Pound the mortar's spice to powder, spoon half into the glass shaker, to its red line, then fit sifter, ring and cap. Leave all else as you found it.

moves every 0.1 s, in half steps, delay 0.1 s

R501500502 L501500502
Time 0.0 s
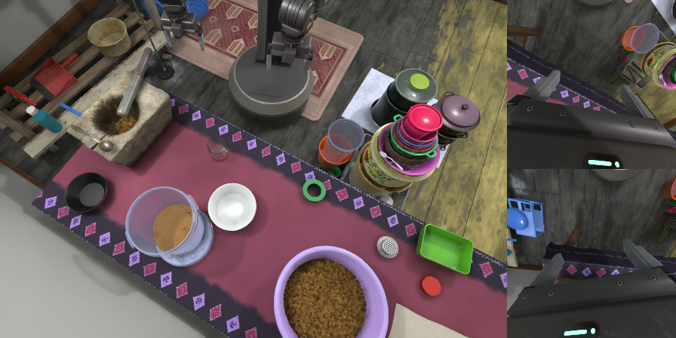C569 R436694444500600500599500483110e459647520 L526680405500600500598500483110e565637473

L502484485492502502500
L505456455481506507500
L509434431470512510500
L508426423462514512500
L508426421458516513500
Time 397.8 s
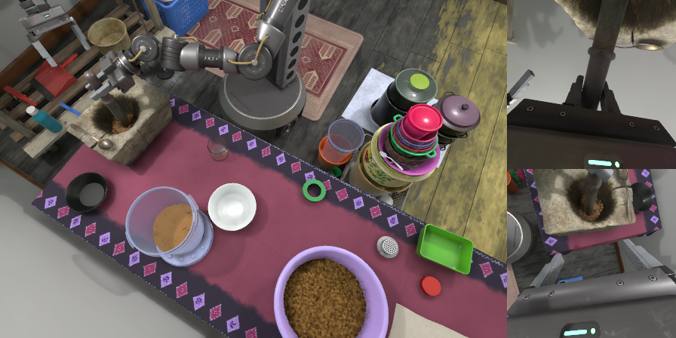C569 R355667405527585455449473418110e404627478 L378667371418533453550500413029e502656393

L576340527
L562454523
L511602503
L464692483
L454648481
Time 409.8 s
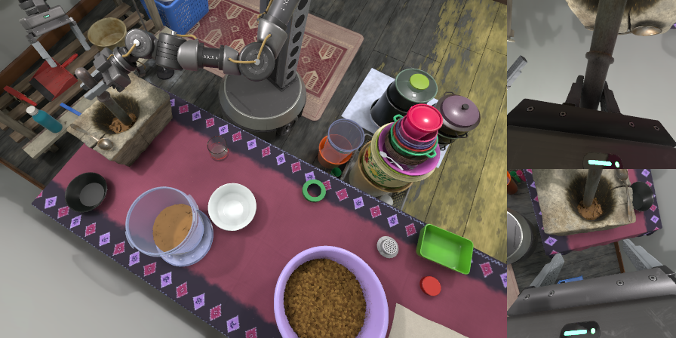C569 R355667405527585455449473418110e404627478 L378666368419535454549500413029e502652389

L422298519
L449446520
L508648508
L554696494e556580514
L561528490e543522482
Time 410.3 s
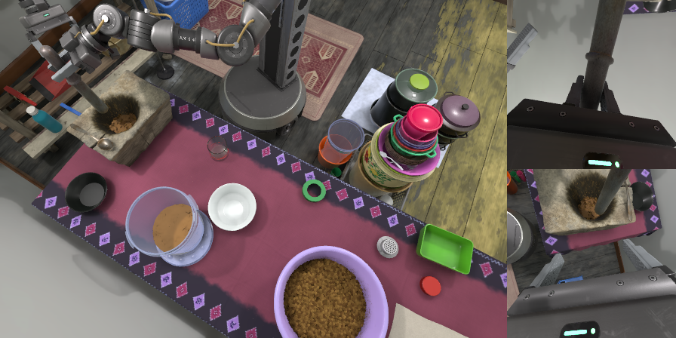C569 R355666406527585455449472418110e404627478 L365650371418534454549501413029e489644393

L534318495e496448464
L515296502e476438473
L517450508e498488492
L527660501e539556512
L533714501e546574523
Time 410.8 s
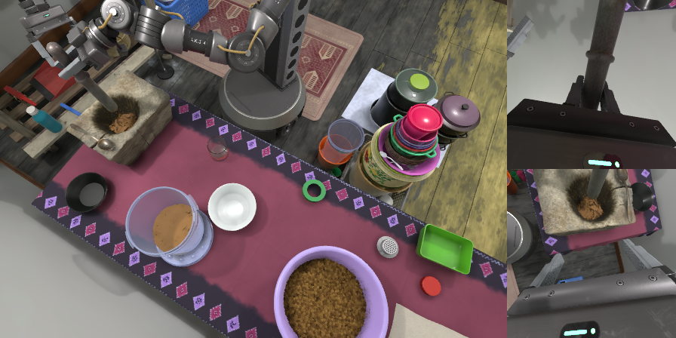C569 R355666406527585455449472418110e404627478 L373641370418535454549500413029e494643388

L518538535e502520514
L485318574e441452503
L472300595e422442511
L480442574e455480518
L504644507e518536514
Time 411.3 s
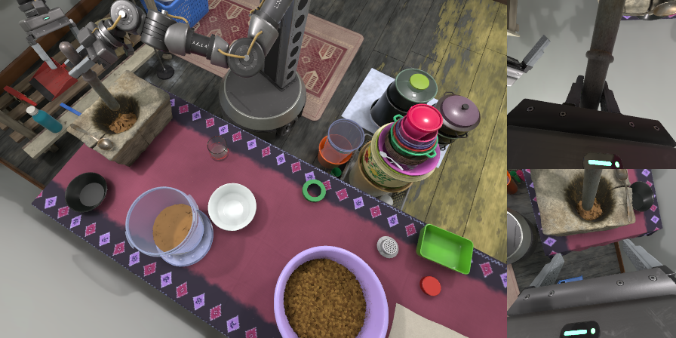C569 R355667405527585455449473418110e404627478 L373642378418535454549500413029e492645390

L525696448e547548504
L529538445e527506485
L508322477e479448475
L499296504
L505444505
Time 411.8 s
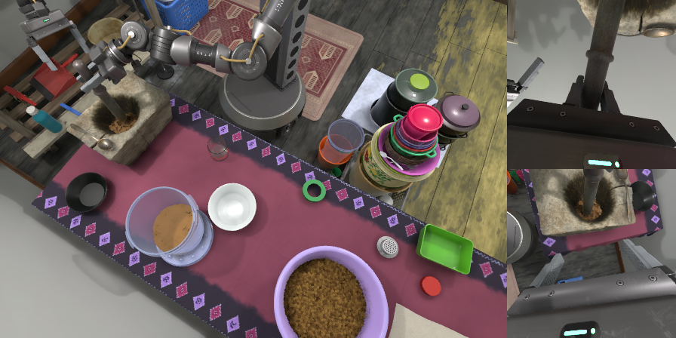C569 R355668404527585456449474418110e404627478 L374652373418535454549500413029e496646389

L514652484
L522706459e538556517
L527538468e520504490
L517308493e481440468
L514290513e469440475
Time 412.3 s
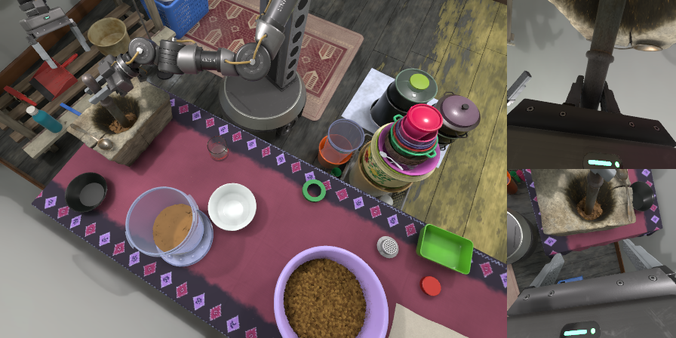C569 R355667404527585455449473418110e404627478 L376666369419535454549500413029e500651389

L511394518
hold
hold
L502496493
hold
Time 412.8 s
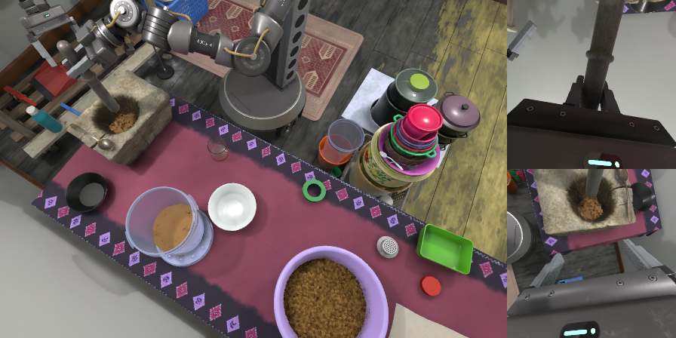C569 R355667405527585455449473418110e404627478 L377641370418535454549500413029e497644386

L507486511
hold
L512492513
L539498552
L561518589
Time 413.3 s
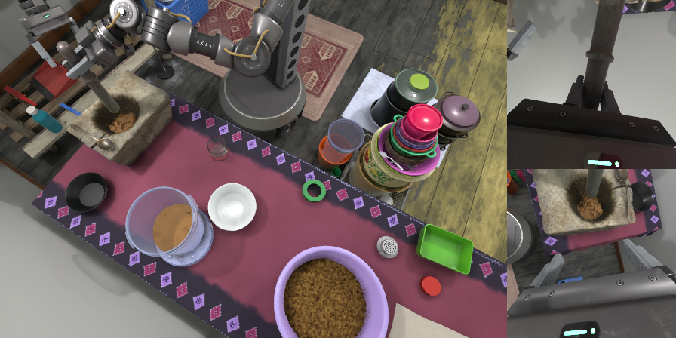C569 R355667406527585455449473418110e404627478 L378640370418535454549500413029e497644386

L542600565e539530498
L501688502e523530510
L479660460e502518514
L478464471e475480498
L486298495e453442486
